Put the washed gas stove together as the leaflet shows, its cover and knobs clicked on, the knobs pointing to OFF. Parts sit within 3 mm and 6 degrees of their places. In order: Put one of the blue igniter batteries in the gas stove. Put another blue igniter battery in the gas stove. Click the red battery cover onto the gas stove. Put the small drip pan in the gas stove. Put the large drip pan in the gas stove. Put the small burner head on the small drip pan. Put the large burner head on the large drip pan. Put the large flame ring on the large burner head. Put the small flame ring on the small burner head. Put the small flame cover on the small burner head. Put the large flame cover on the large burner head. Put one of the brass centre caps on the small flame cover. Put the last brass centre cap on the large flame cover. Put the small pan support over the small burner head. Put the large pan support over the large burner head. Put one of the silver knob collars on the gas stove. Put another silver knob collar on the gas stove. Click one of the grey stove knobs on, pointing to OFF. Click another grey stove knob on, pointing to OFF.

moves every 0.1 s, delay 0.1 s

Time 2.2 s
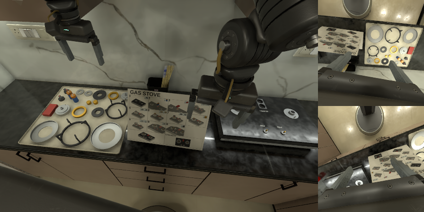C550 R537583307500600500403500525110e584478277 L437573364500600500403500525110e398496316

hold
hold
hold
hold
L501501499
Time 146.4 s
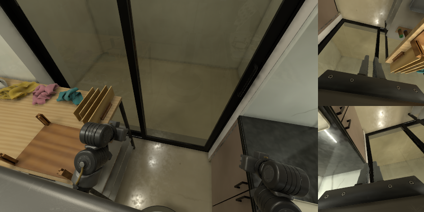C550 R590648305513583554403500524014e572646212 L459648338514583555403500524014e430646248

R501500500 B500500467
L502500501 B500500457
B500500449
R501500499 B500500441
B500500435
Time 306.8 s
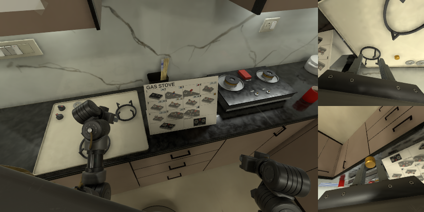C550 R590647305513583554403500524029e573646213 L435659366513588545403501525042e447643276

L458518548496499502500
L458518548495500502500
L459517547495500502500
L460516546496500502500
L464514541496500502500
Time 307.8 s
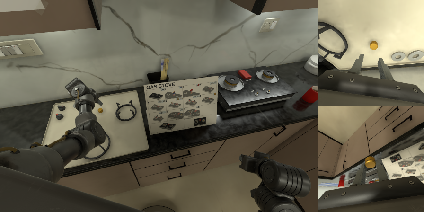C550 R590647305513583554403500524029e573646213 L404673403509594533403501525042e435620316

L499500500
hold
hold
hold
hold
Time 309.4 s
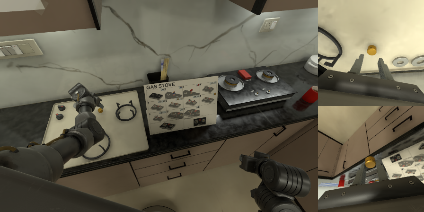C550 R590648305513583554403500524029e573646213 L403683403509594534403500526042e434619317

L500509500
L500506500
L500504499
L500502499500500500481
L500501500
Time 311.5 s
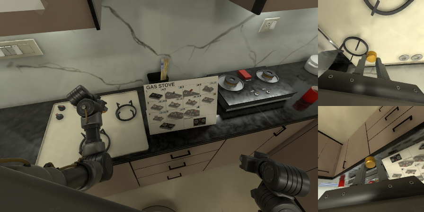C550 R590648305513583554403500524029e573646213 L426659376510590543403499525029e445640284

L539487453504500498500e493515449
L539487453504500498500e488512450
L539488454504500498500
L538488456504500498500
L532489462504500499500
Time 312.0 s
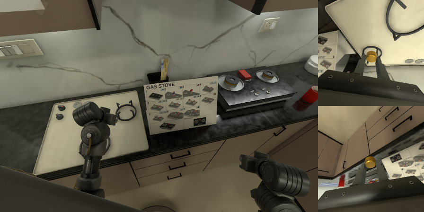C550 R590648305513583554403500524029e573646213 L446652353512586550403499524029e436646260

L528490467503500499500
L523493474502501498500
L518495480502501498500
L511497488501500499500
hold
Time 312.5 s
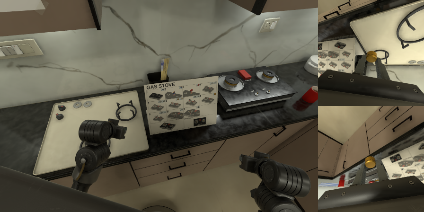C550 R590648305513583554403500524029e574646213 L458648339514583554403500525029e427646250

hold
hold
hold
hold
B500500497
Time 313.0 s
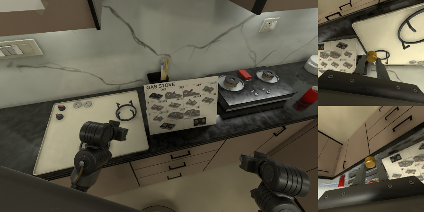C550 R590648305513583554403500524029e573646213 L459648338514583554403500524029e426645250

B500500491
B500500481
B500500471
R501500499 L501499500 B500500461
L502499500 B500500453
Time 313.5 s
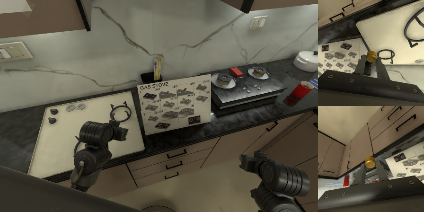C550 R590648305514583554403500524029e574646214 L459648338514583554403500524029e426645248

B500500446
B500500438
B500500432
R501500499 L501500500 B500500425
B500500421
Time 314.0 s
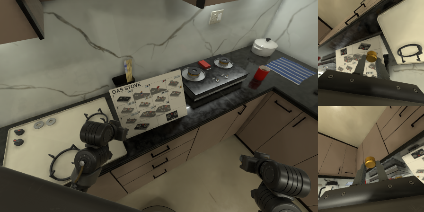C550 R590648305513583554403500524029e573646212 L459648338514583554403500524029e426645250

B500500418
B500500416
B500500415
B500500416
B500500418
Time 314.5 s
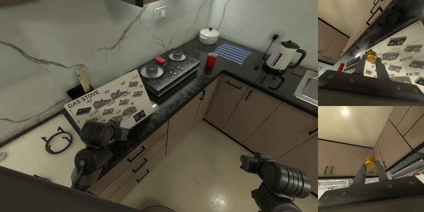C550 R590648305513583554403500524029e573646212 L459648338514583554403500524029e426645250

B500500421
B500500424
B500500430
B500500436
R499499500 B500500442
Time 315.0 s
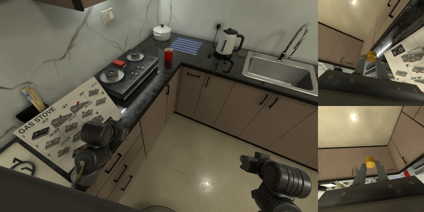C550 R590648305513583554403500524029e573646214 L459648338513583554403500524029e425645248

L499500499 B500500449
B500500458
B500500468
L499499500 B500500478
R499500501 B500500488
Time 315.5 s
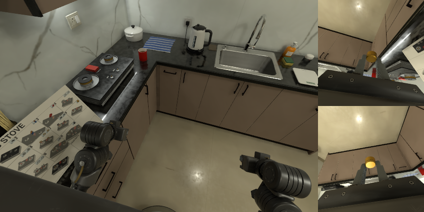C550 R590648305513583554403500524029e573646213 L459648338513583554403500524029e426645249

L498500500
hold
hold
hold
hold
B503500500
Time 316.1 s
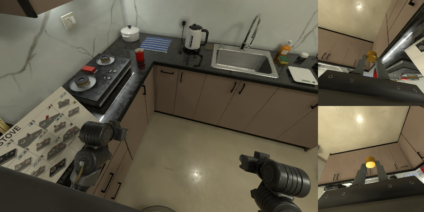C550 R590648305513583554403500524029e573646213 L459648338514583554403500524029e426645250

B507500500
B513500500
B520500500
B526500500
B532500500
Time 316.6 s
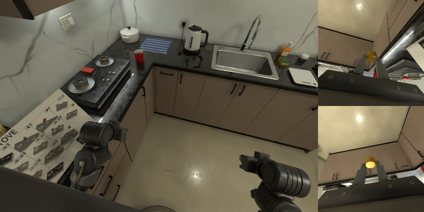C550 R590647306514583554403500524029e573646212 L459648338514583554403500524029e426645249

B537500500
B542500500
B547500500
B552500500
B556500500
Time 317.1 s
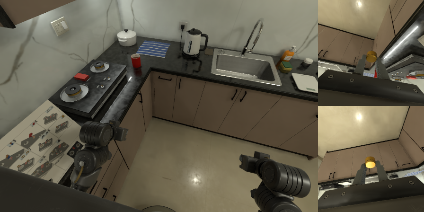C550 R590647306514583554403500524029e573646211 L459648338514583554403500524029e426645248

B560500500
B564500500
B568500500
B570500501
B572500501
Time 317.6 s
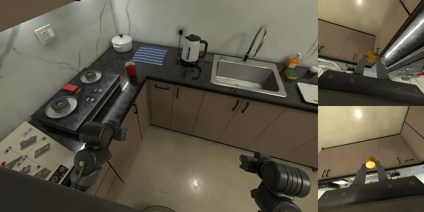C550 R590648305513583554403500524029e573646213 L459648338514583554403500524029e426645250

B573500500
B575500500
B576500500
B577500500
B576500500
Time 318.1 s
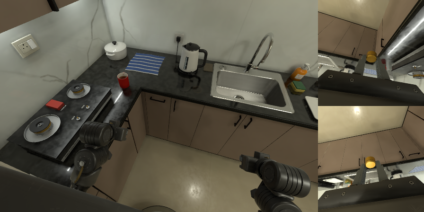C550 R590648305513583554403500524029e573646213 L459648338514583554403500524029e426645250

B577500501
B576500501
B574500500
B572500500
B569500500
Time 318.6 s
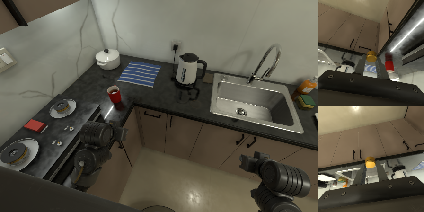C550 R590648305513583554403500524029e572646209 L459648338514583554403500524029e425645246

B566500500
B563500500
B559500500
B556500501
B551500501
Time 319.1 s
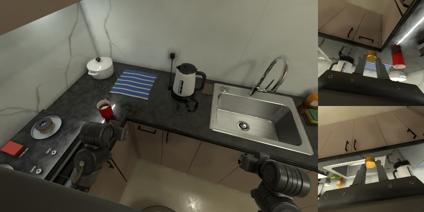C550 R590648305513583554403500524029e573646212 L459648338514583554403500524029e426645249

B546500500
B541500500
B536500500
B530500500
B524500500
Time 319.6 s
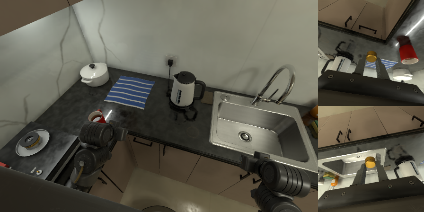C550 R590648305513583554403500524029e573646211 L459648338514583554403500524029e426645248

B519500500
B513500500
B507500500
B502500502
B500500507
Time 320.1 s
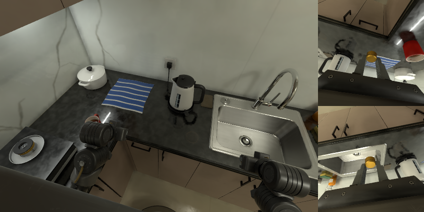C550 R590648305513583554403500524029e573646212 L459648338513583554403500524029e426645249

B499500515
B499500523
R499500501 B500500530
L499500500 B500500537
B500500544
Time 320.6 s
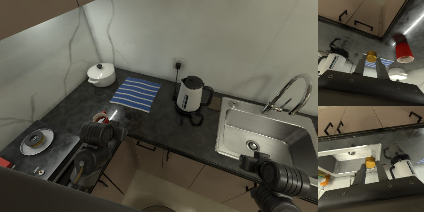C550 R590648305513583554403500524029e573646212 L459648338514583554403500524029e426645249

B500500551
R499499500 B500500556
L499500500 B500500563
B500500567
B500500572
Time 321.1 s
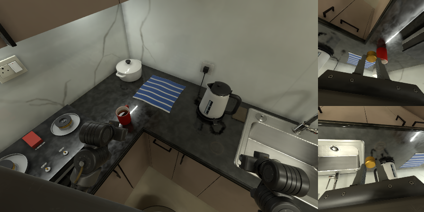C550 R590648306513583554403500524029e573646213 L458648338514583554403500524029e426645249

B500500576
L499499499 B500500580
B500500583
R499500500 B500500584
L500500500500499500500 B500500586
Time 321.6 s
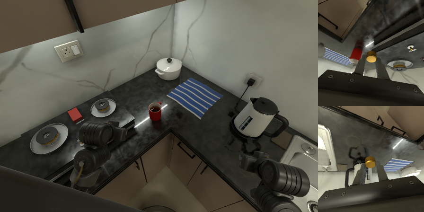C550 R590648306513583554403500524029e574646213 L458648338514583554403500524029e426645249

R500500500 B500500588
B500500588
B500500586
B500500586
B500500584
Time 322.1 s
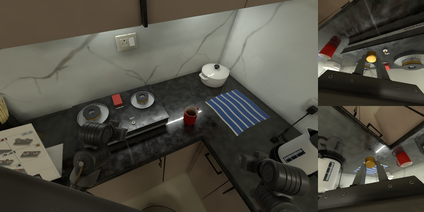C550 R590648306513583554403500524029e574646213 L458648338513583554403500524029e426645249

B500500582
B500500578
B500500575
B500500571
B500500565
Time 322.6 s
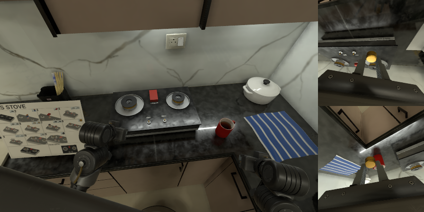C550 R590648306514583554403500524029e574646213 L458648338513583554403500524029e426645249

B500500561
B500500554
B500500548
R501499499 L501500500 B500500542
B500500535
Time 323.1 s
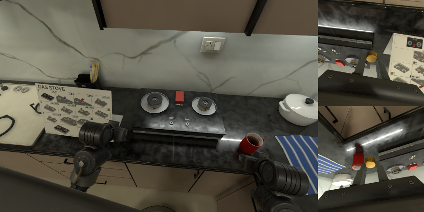C550 R590648306514583554403500524029e574646213 L458648338513583554403500524029e426645249

B500500527
L501499500500501500500 B500500520
B500500513
R501500499
hold
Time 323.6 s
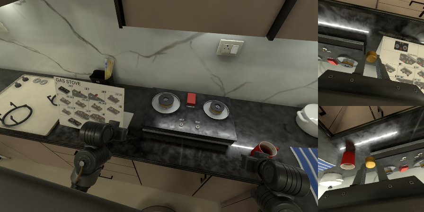C550 R590648305514583554403500524029e574646213 L459648338514583554403500524029e426645250

hold
L500500500
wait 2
R500501513499501500500 L509499511499499500500
R500501528498502501500 L519499523498498500500
R500503542497504501500 L528499535496498501500
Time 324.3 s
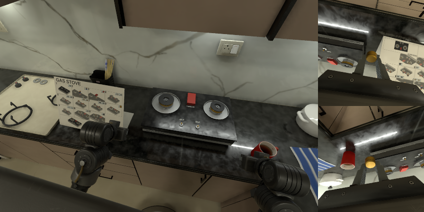C550 R590648307514583554403500525029e574646215 L460648340513583554403500524029e427646252

R499504550496504502500 L533500542495497501500
R499503554496504502500 L537499545496497500500
R498502555496505502500 L538498545496497500500
R498502554496505502500 L538497544496497500500
R499502555496505502500 L539497545495497500500
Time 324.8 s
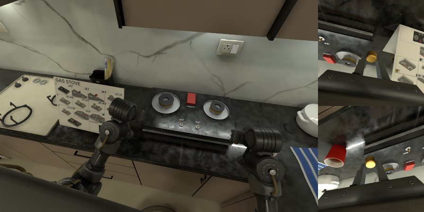C550 R590649335516588545406500533029e582641246 L478647362509588547402500518029e439640285

R498503556496505502500 L539499545495497500500
R499503557497505502500 L539499546496497500500
R498502556497504502500 L538498546496497501500
R498502555496504502500 L538497545496496501500
R498502553496504501500 L538497543496496500500
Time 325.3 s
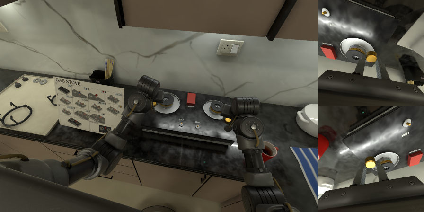C550 R589651364516591537409499541029e581628274 L498647386505592540401500512029e457625308

R498502550497505501500 L535500540496497500500
R498502544498504501500 L528507532497498500500
R498502537498503502500 L520514522498498500500
R499505524499502501500 L510520511
R498507514499501501500 L504520503500500499500
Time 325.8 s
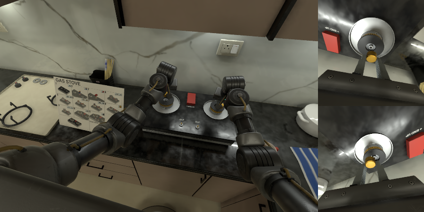C550 R588653385517594531412500547029e577612291 L511649402502594534400499507029e469611318

R499507505 L500514499
hold
hold
hold
R500500500
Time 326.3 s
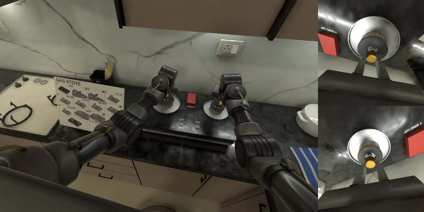C550 R588655389516594530412500548029e576608295 L513655404502594534400500507029e471610319

hold
L499500499
hold
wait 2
R500503500500501499500 L499503500
R500507500 L499506500
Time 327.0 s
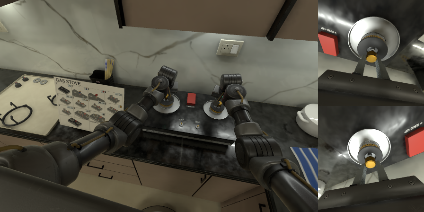C550 R588655389516594530412500548029e576607295 L512655403502594534400500507029e471610319

R499508500 L499508499
R499507500501500500500 L500507499
R500506500 L500506499
R501505499 L500505500
R501505499 L500504500
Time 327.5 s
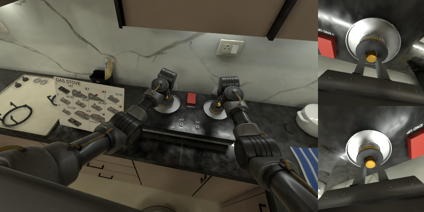C550 R588659389517594530413500549029e576608295 L512659403502594534400500507029e471611318

R500505500 L500504500
L500503499
R499500500
hold
hold
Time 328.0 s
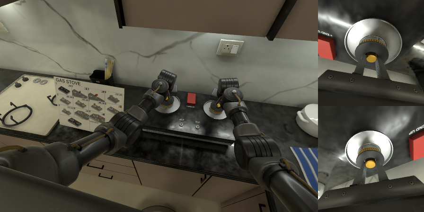C550 R588661389517594530413500549029e576608295 L512660403502594534400500507029e471611318

R500500500500500500512 L500500500500500500512
hold
hold
hold
R500498499 L500498500
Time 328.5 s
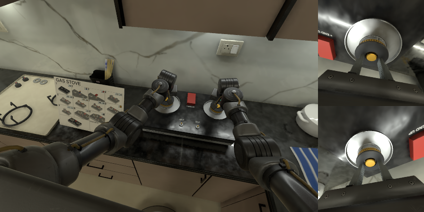C550 R588661390517594530413500549041e575608295 L512661403502594534400500507041e471611318

R501491499 L500488500
R501484497 L500476500
R501483484501498500500 L499462499
R501488469502497499500 L497455497501500500500
R501493455504496499500 L488456486502501500500
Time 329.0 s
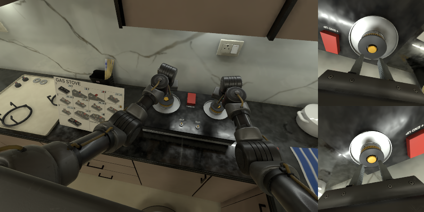C550 R588655385517593531412500547041e577611292 L512649403503594534400500507041e471610318

R501495449504495498500 L478467472504503499500
R501496445504495498500 L468485460504503499500
R500495446504495498500 L462501455504503499500
R501496446503496499500 L460509453504503500500
R502496446503496498500 L460511453505504500500
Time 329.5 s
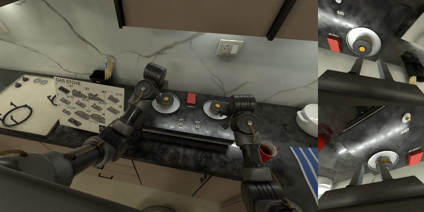C550 R589652357516590540408499539041e582634263 L496639384506591542401501512041e455627306

R502496446504495498500 L462510453504504500500
R501496445504495498500 L461510452504503500500
R501496446504495499500 L461509452504503499500
R501496446503495499500 L460510453504503499500
R501496449503496498500 L462510454504503500500
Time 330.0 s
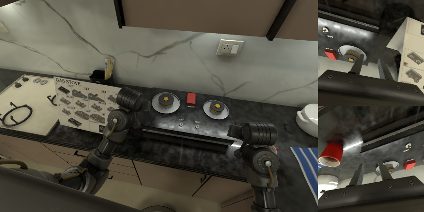C550 R589650332515587548405499532041e581642242 L479643362510587548402501518041e440639287

R501496453503496498500 L464510456504503500500
R502497459503497498500 L468508461504503500500
R501498464502497499500 L473507467503502500500
R501498471502498499500 L478505474502502500500
R501499479501498500500 L483505481502501500500
